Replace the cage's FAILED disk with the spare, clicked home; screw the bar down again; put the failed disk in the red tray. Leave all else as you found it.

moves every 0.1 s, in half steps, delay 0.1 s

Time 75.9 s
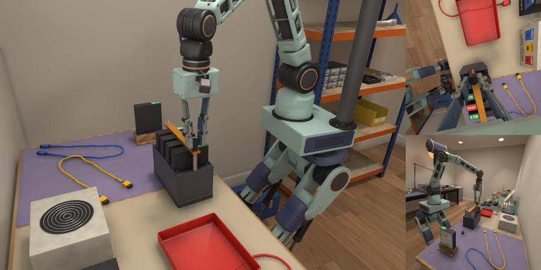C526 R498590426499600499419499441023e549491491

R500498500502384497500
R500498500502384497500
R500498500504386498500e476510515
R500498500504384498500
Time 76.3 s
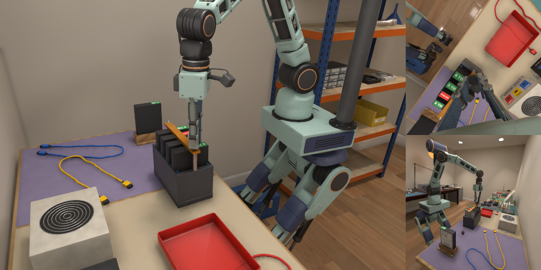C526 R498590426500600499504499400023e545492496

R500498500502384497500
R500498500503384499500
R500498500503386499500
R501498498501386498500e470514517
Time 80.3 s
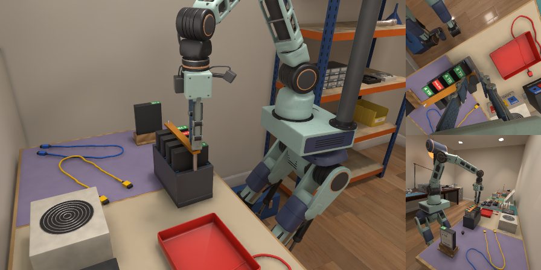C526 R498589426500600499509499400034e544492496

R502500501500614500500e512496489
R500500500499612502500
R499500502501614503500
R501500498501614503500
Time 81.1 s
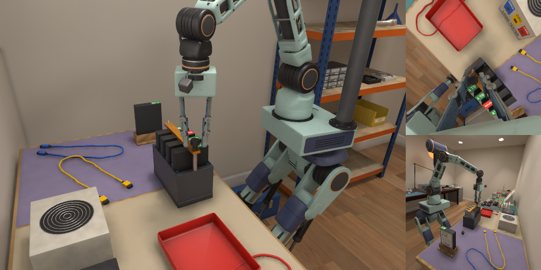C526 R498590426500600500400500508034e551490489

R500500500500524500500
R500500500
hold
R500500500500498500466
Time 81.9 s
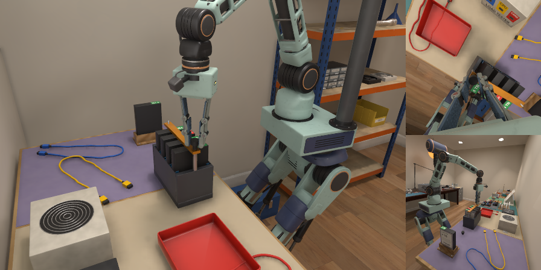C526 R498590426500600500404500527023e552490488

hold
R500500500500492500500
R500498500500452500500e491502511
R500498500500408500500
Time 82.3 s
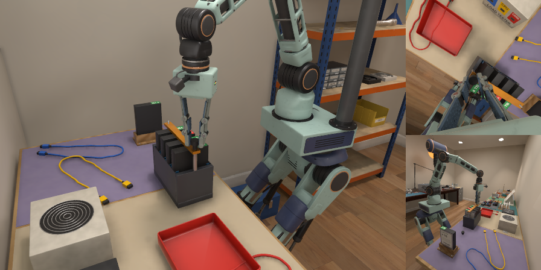C526 R498590426500600500402500520023e552490488

R500498500501390498500
R500498500501386498500
R500498500501386498500
R500498500501384498500
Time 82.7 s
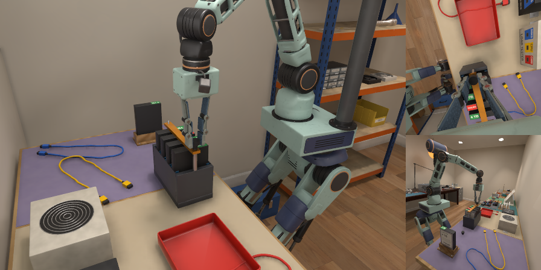C526 R498590426499600500419499441023e550491491

R500498500502386497500e478506517
R500498500502384497500
R500498500502384497500
R500498500504384498500
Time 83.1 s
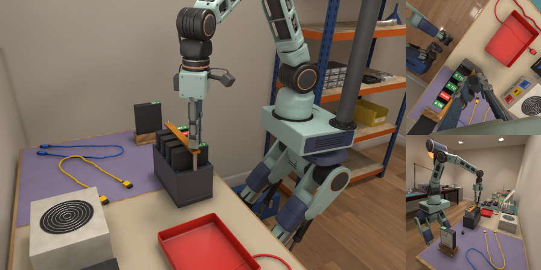C526 R498589426500600499493499400023e546491495

R500498500503384499500
R500498500503386499500e475512517
R500498500503386499500
R500498500501386498500
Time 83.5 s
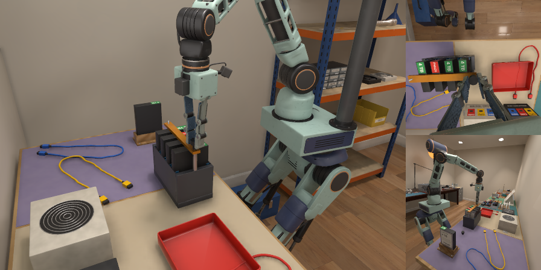C526 R498589426500600499572500431023e541493498

R501498498501386498500
R501498498501384498500e468516517
R501496498501386498500
R501494498501384498500
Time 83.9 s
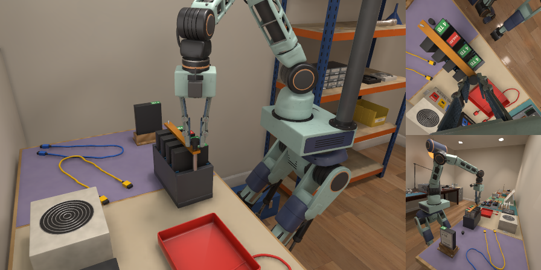C526 R498589426500600500600500510023e536496502

R501494498502384497500e464526520
R501492498502386497500
R501490498502384497500
R503494499500386496500e462532519
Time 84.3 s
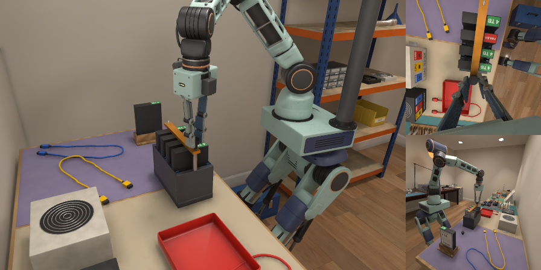C526 R498588426500600500556500583023e529501506

R501500498499384497500
R500502500501394498500
R503502499500432500500e477522509
R500502500500476500500
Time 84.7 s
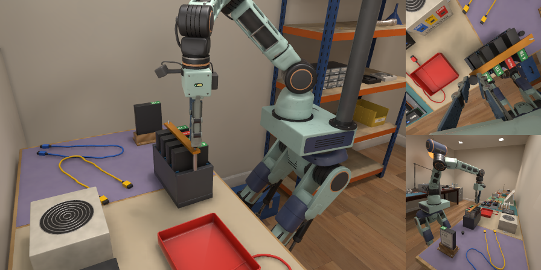C526 R498587426500600500479500598023e521507510

hold
R500500500
R500496500
R492480497500506500500
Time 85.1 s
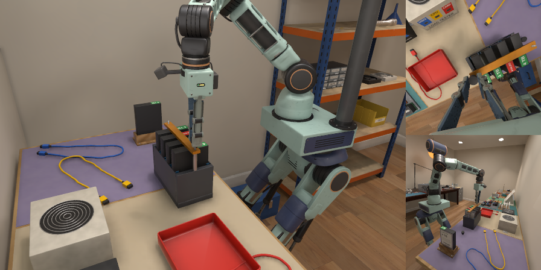C526 R498587426500600500475500597023e520509510

R477464495500514500500
R446464487500534500500
R417478481500554500500
R400496474501566503500
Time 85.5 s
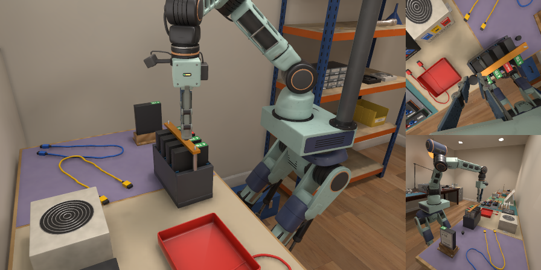C526 R489580424501600500494500600023e520508507

R397510475500570504500
R407538479500574504500e469548447
R423570484500574504500
R444594488500574504500
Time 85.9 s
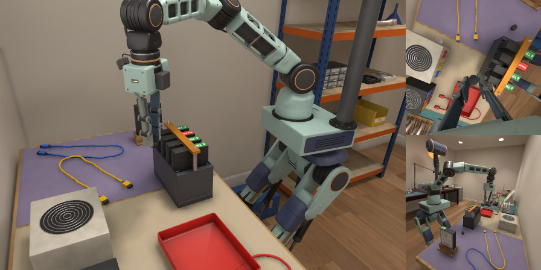C526 R469586419501600500546499589023e515517494

R467604493500574504500
R483610496500574504500
R494616498499574502500
R500608500499568502500e483532496
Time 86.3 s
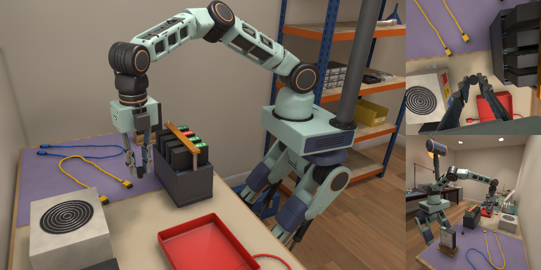C526 R462612417500600500590499544023e510527488

R502600501499560502500
R502578501499538502500
R502560501499520502500
R500542500
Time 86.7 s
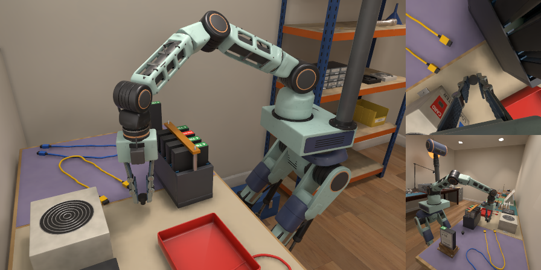C526 R462629417500600500599500515023e507532487

R500528500
R500514500
hold
hold
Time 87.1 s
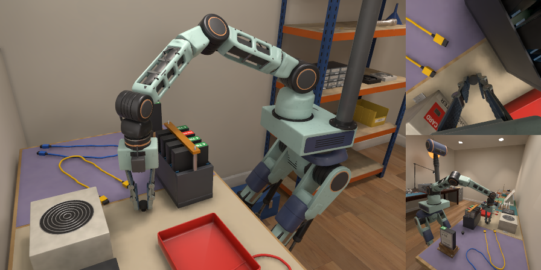C526 R462633417500600500599500513023e506535487

R500504500
R500500500500500500522
hold
hold
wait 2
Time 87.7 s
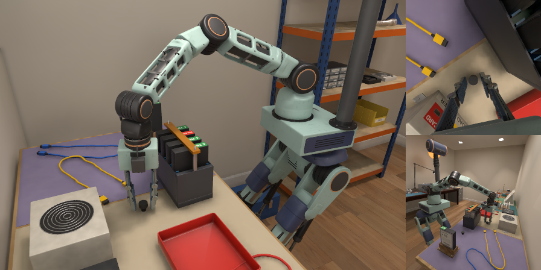C526 R462633417500600500599500513045e506534487

hold
R500494500
R500474500500502500500
R500450500500512500500
R498428499500540500500
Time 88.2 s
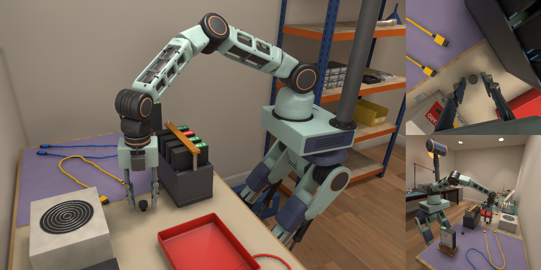C526 R462631417500600500599500512045e507533487

R498418499500570500500
R500414500499588502500e527458496
R501414503499596502500e527460496
R505414508500600500500e531458496
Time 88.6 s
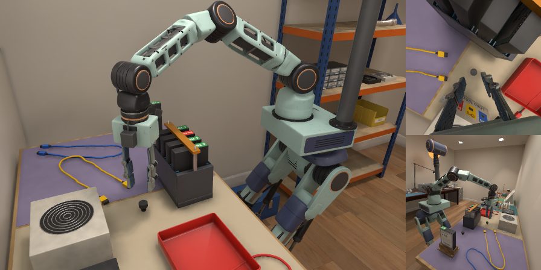C526 R462614417500600500594500467045e512524486

R509414508500602500500e534456495
R515416517499602502500e538450503
R523422527501602503500e544446513
R534436540500600500500
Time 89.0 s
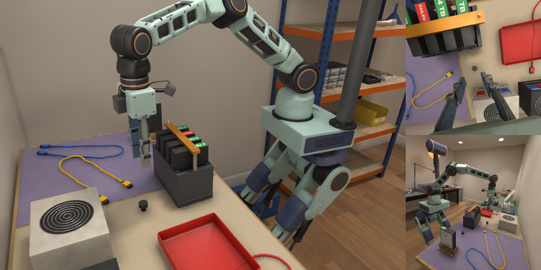C526 R464595419500600499545499411045e520514487

R542450550500602500500
R550470560500602500500
R556486564500602500500
R556498564500598500500
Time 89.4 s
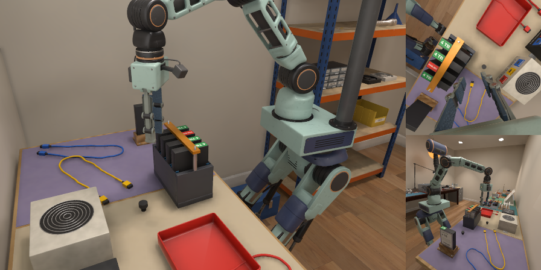C526 R473585430500600500470500405045e533500493

R555508563500596500500
R550524556500574500500
R540538545500548500500
R523540524501524498500
